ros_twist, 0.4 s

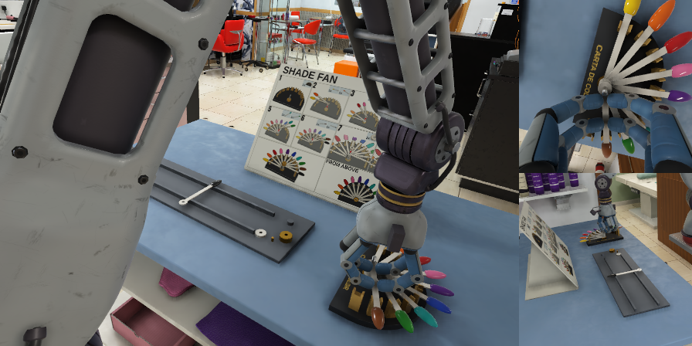R 711 -178 40, 0 0 -100, 35 -94 0, 4, tips 18 -10 130, 18 10 130, -18 10 130, -18 -10 130. Base. Camera 267 -215 437, 76 45 -48, 54 -84 6

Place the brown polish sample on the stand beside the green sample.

twist: {linear: {x: 0.000, y: 0.000, z: 0.000}, angular: {x: 0.00, y: 0.00, z: 0.00}}
gripper: {position: 0.007}
thumb: {thumb_x: 0.000, thumb_y: -0.021, thumb_z: 0.010}
index: {index_x: 0.000, index_y: 0.032, index_z: 0.018}
middle: {middle_x: 0.000, middle_y: 0.032, middle_z: 0.016}
ring: {ring_x: 0.000, ring_y: -0.033, ring_z: 0.018}
cmd_vel: {linear: {x: 0.000, y: 0.000}, angular: {z: 0.000}}
